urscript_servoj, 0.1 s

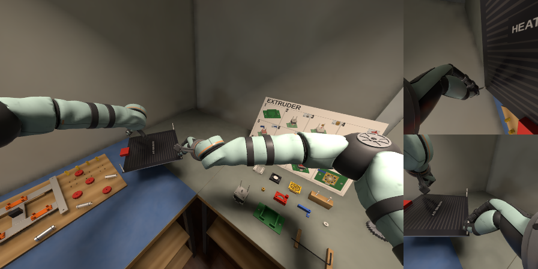R joints 101 34 -84 99 52 -58 142, 554 129 161, 10 65 -75, 99 -2 12, 0, tips 12 34 104, 17 42 105, 3 43 104. L joints 116 60 -122 80 79 -74 68, 668 397 160, -3 70 -72, -100 -4 -1, 0, tips 14 -34 105, 18 -43 106, 4 -42 104. Torso joints 198. Base. Head 5 25. Camera 185 10 513, 81 8 -58, 8 -100 -1
servoj([1.7688, 0.5971, -1.4695, 1.7366, 0.9019, -1.0069, 2.4715]) # right
rq_move(255) # right
set_thumb([0.012, 0.034, 0.104]) # right
set_index([0.017, 0.042, 0.105]) # right
set_middle([0.003, 0.043, 0.104]) # right
servoj([2.0322, 1.0436, -2.1281, 1.3970, 1.3829, -1.2894, 1.1795]) # left
rq_move(255) # left
set_thumb([0.014, -0.034, 0.105]) # left
set_index([0.018, -0.043, 0.106]) # left
set_middle([0.004, -0.042, 0.104]) # left
set_torso([0.198])
set_base([0.000, 0.000, 0.0000])
set_head([0.0864, 0.4359])

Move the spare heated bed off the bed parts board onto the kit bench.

servoj([1.7255, 0.6321, -1.4793, 1.7477, 0.8547, -0.9095, 2.3923]) # right
set_thumb([0.014, 0.044, 0.101]) # right
set_index([0.017, 0.035, 0.102]) # right
set_middle([0.004, 0.040, 0.102]) # right
servoj([2.0260, 1.0392, -2.1475, 1.4530, 1.3981, -1.3637, 1.3045]) # left
set_thumb([0.013, -0.045, 0.101]) # left
set_index([0.017, -0.037, 0.104]) # left
set_middle([0.004, -0.038, 0.102]) # left
